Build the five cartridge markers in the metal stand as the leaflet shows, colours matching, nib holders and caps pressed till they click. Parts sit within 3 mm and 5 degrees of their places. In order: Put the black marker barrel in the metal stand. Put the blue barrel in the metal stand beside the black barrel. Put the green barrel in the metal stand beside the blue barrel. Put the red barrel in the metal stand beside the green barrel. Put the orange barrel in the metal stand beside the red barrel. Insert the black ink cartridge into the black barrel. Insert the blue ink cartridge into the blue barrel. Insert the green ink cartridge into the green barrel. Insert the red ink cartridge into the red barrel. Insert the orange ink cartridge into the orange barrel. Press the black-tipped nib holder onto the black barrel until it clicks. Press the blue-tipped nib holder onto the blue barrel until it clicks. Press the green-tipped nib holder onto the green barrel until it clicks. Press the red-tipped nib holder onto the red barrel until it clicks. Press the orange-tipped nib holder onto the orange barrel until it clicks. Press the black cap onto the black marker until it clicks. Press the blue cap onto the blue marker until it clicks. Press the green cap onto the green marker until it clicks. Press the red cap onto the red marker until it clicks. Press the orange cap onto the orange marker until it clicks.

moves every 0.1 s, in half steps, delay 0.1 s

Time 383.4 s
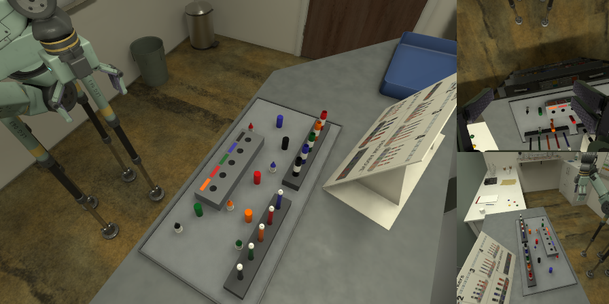C552 R420605373500600500569500573120e343582348

hold
B502502500
B508508500
B517515500
B526523500
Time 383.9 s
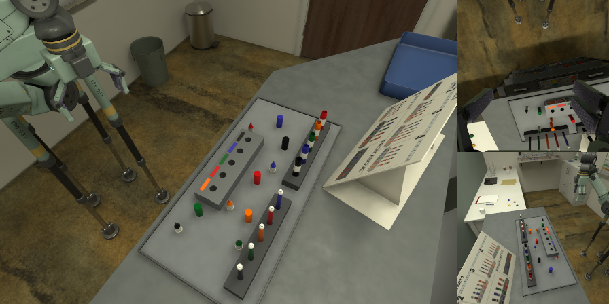C552 R422604373500600500569500573120e344582348

B533530500
B538535500
B541537500
B543539499
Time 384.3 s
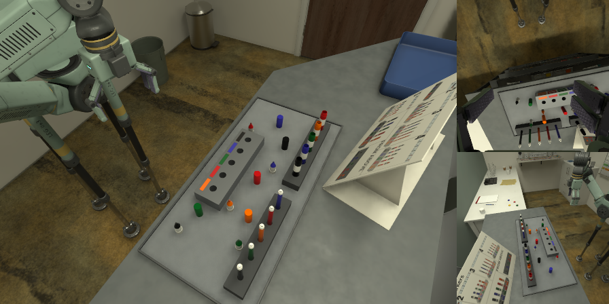C552 R442604373500600500568500573120e362582347

B543539499
B540537500
B537534500
B532529500
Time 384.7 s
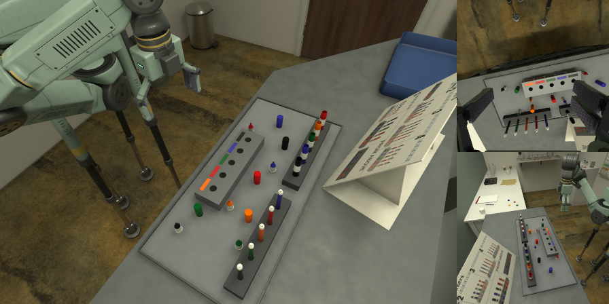C552 R466605372500600500569500573120e386582347

B526523500
B518516500
B509508500
hold
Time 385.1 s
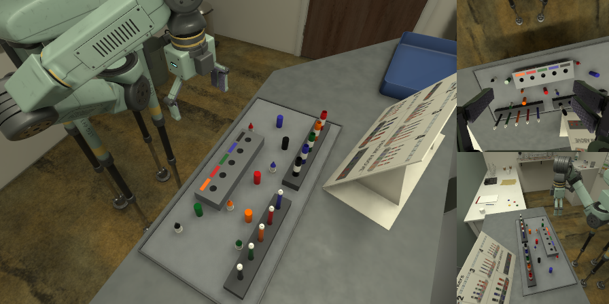C552 R480605372499600500569500573120e402582347

hold
hold
hold
hold
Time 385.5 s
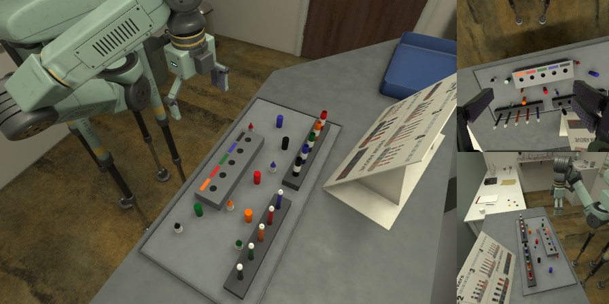C552 R480605372500600500569500573120e402582347

hold
R527514496500500500460
R553530492500500500460
R577544490500500500460
R587550487500500500460e574520481
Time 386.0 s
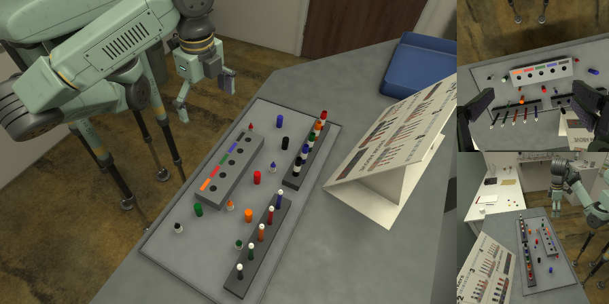C552 R485608371500600500569500573115e407583346

R594554485500500500460e586534476
R593554487499500497460e582532483
R595554487499500497460
R593552487499500497460
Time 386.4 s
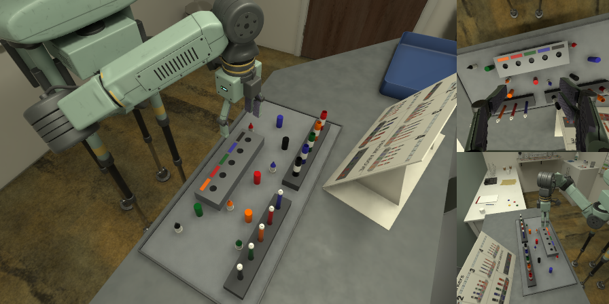C552 R504618369499600500569500573081e424588342

R591552486499500497460
R593554487
R591554486
R589556486
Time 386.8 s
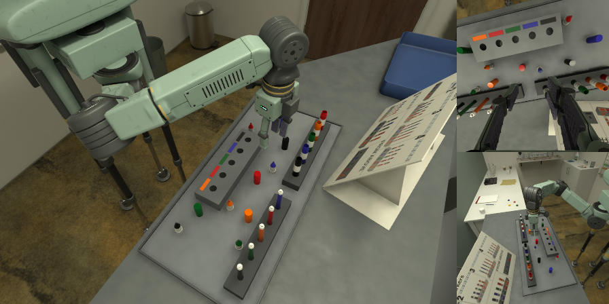C552 R524630366499600500569501573045e440593343

R573554489
R553546492
R529526495
hold
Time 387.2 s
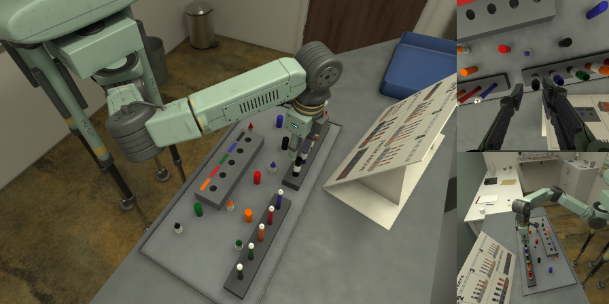C552 R539641364499600500569500573032e453599345

hold
hold
hold
R500516500
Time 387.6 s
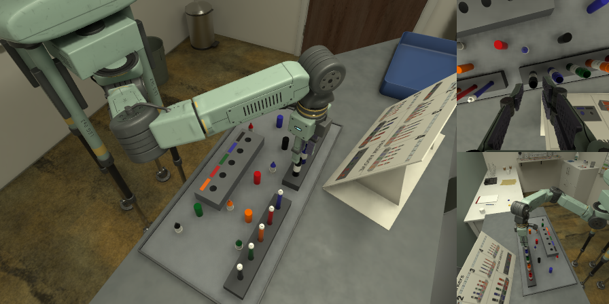C552 R540642363500600500569500573032e454599345

R500534500
R500546500
R499544502
R499538502
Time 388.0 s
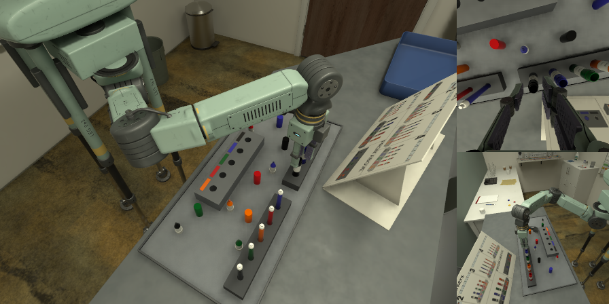C552 R540648363500600500569500573032e454602344

R500530500500500500475
R500516500
R500506500
hold
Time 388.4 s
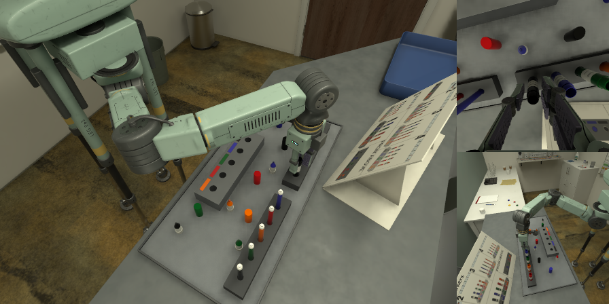C552 R540654364500600500569500573026e454605342

hold
R500468500
R499434502
R490408509
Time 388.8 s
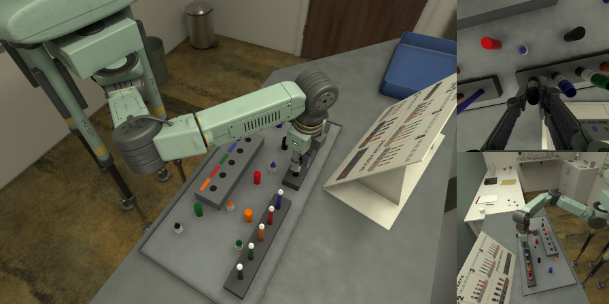C552 R540652363500600500569500573017e454604343

R478408520
R454434544e470456507
R432472564e453470495
R423502573e449484489
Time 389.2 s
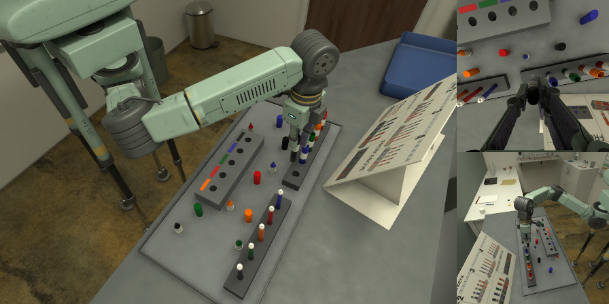C552 R535635369501600499569500573016e450595345

R422520575e454494487
R421530577e465516480
R423532573e478532478
R435534563e483528482
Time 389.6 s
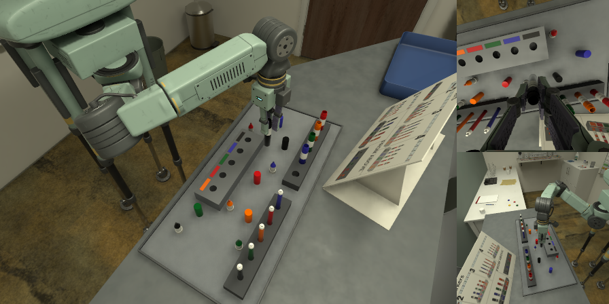C552 R519637384501600499569500573016e441593342

R451532547
R471520528
hold
hold
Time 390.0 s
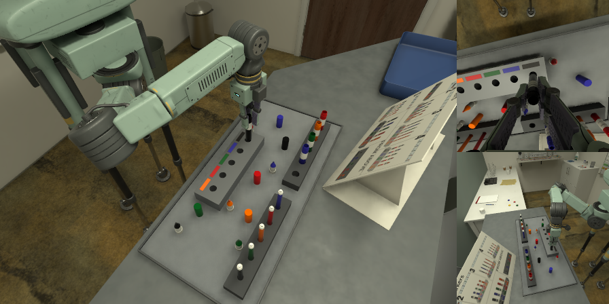C552 R508643395500600499569500573016e438597340

R500502500502500501500
hold
R500504500
R500508500
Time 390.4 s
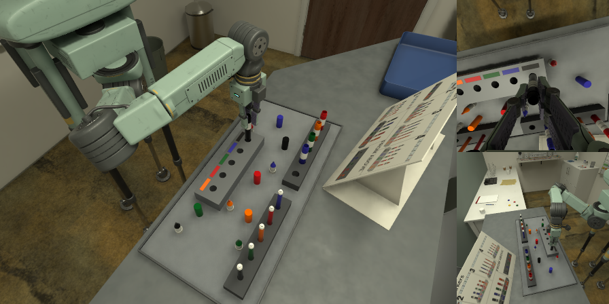C552 R508643395500600500569500573016e438597340

R500516500
R500522500
R500528500
R500530500
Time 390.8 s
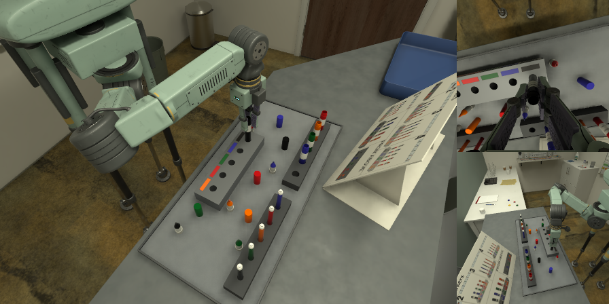C552 R508646395500600500569500573016e438599339

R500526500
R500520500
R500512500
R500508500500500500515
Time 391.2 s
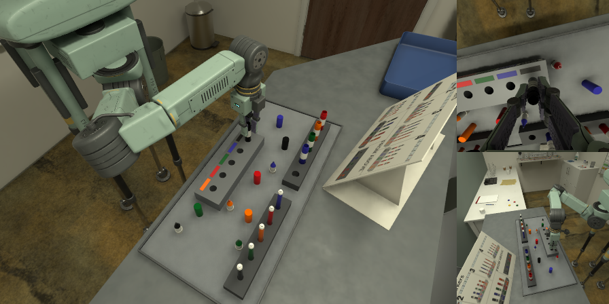C552 R508652395500600500569500573016e438601338

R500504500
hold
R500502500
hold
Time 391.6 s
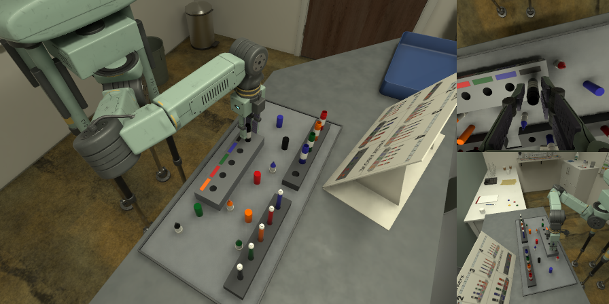C552 R508653395500600500569500573031e438602338

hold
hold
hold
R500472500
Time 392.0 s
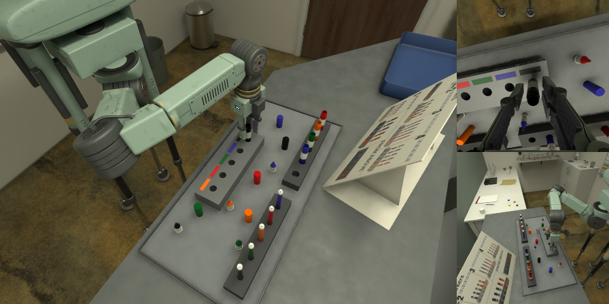C552 R508653395500600500569500573032e438602338

R504444499
R523430489
R544438477
R566464465
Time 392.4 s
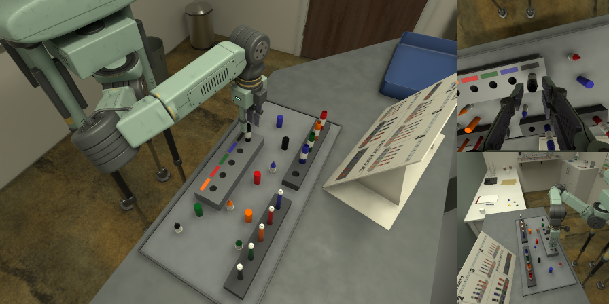C552 R510644394500600500569500573032e439598340

R582492458
R589506454
R590508452
R590508452
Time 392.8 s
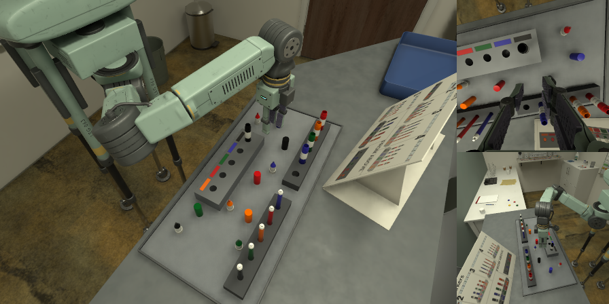C552 R526639385499600501569500573032e449598343

R585512455
R572518461
R551522473
R528516486
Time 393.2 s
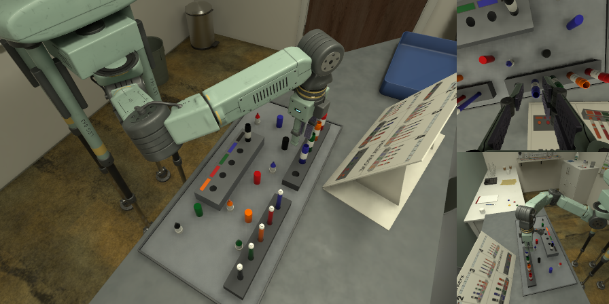C552 R543641376499600501569500573032e461601347

R508508494
hold
R500500500
R502504501
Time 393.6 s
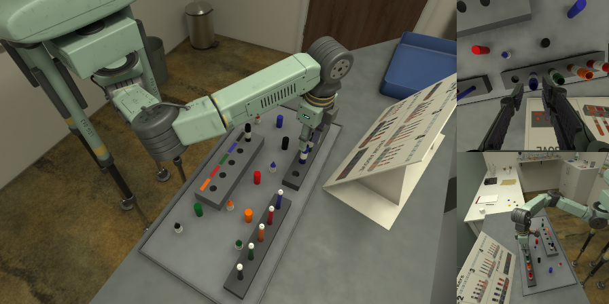C552 R547643374500600500569500573032e463602348

R502524501
R500546500
R498550499
R500544500500500500476
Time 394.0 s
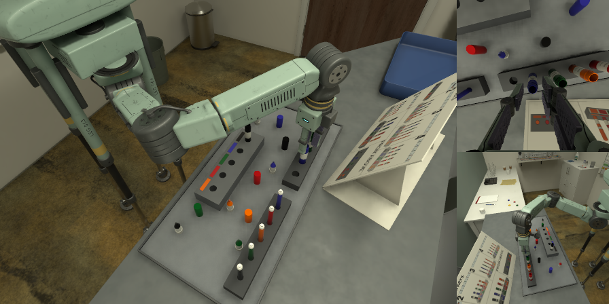C552 R547648374500600500568500573032e463605347

R500526500
R500510500
R500502500
hold
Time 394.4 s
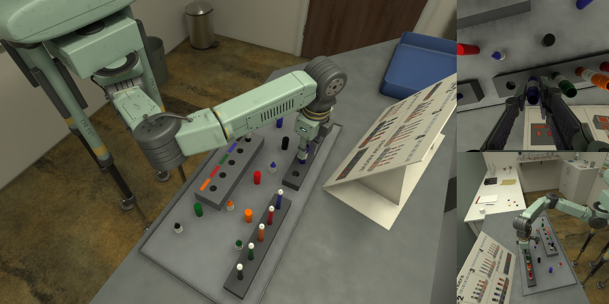C552 R547654374500600500569500573017e462607346

hold
R500474500
R500444500
R496418501
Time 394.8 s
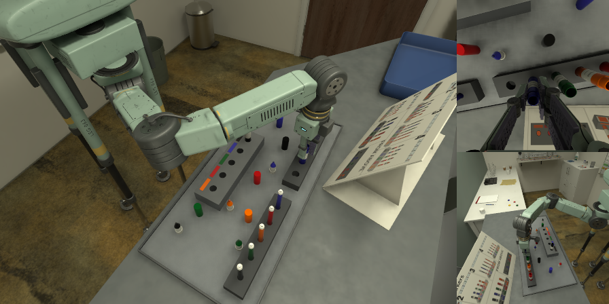C552 R547653374500600500568500573016e462607346

R489412503e492452516
R459432509
R430462514
R412492517
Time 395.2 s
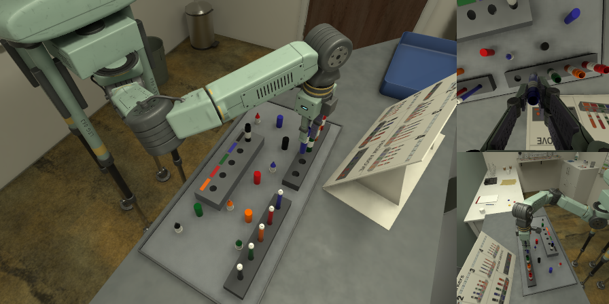C552 R543636375500600500568500573016e460598348

R405510519
R404520521
R404522521
R404522521
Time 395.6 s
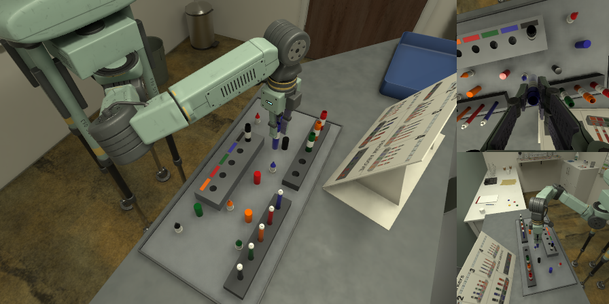C552 R524637379501600499568500573016e444597342

R404524521
R425524515
R446526511
R472518508
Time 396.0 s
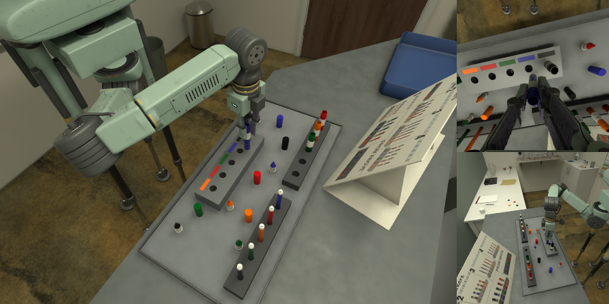C552 R505641383501600500568500573016e429599337

R491506503
hold
hold
R500504500
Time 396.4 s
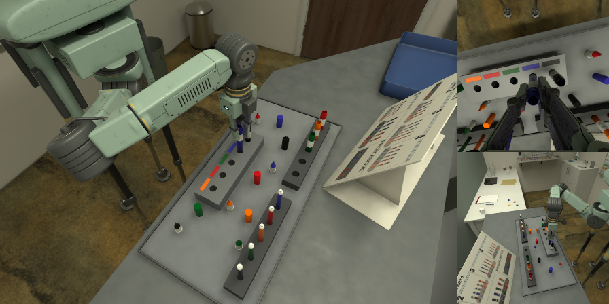C552 R501643384500600500568500573016e427601336

R500508500
R500516500
R500522500e494504498
R500528500
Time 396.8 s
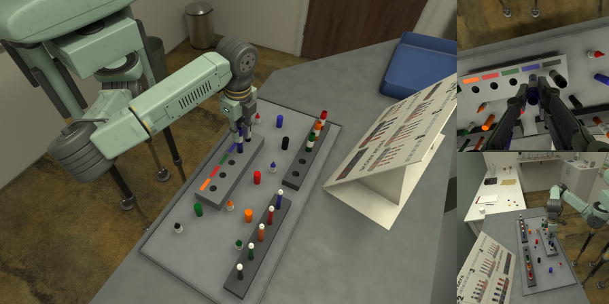C552 R501646384500600500569500573016e427601336

R500530500
R500526500
R500520500
R500512500
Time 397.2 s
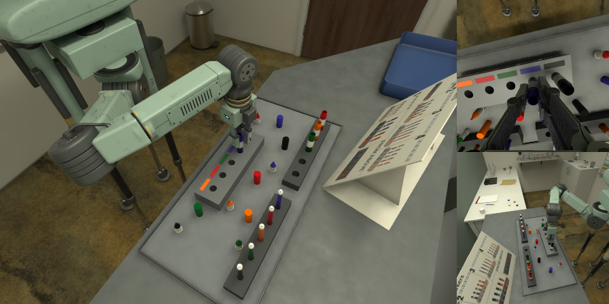C552 R501652384500600500568500573016e427604335

R500506500500500500515
R500504500
hold
R500502500
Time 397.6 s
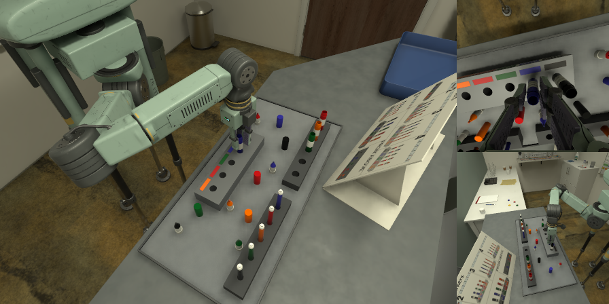C552 R501653384500600500568500573026e427604335

hold
hold
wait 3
R500472500
R503444499
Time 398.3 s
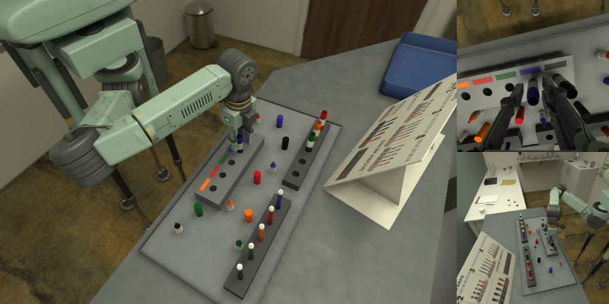C552 R501653384500600500568500573031e427604335

R517426499
R535428501
R565452503
R588484502
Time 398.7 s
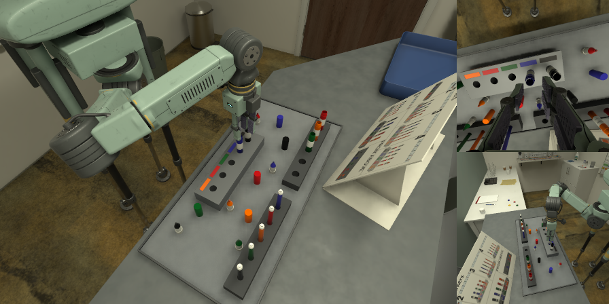C552 R505639384500600500569500573032e430598338

R601504502
R601510502
R601512502499500497500
R601512502
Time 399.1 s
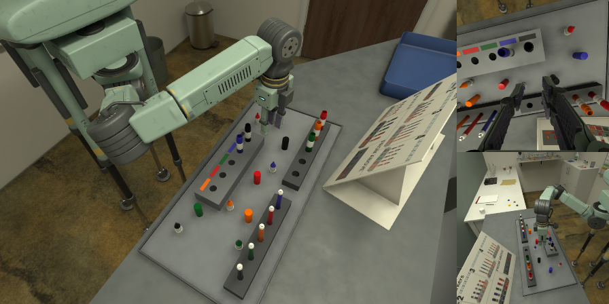C552 R525638384499600501568500573032e448597343

R602514503
R596516503
R580522501
R556524502
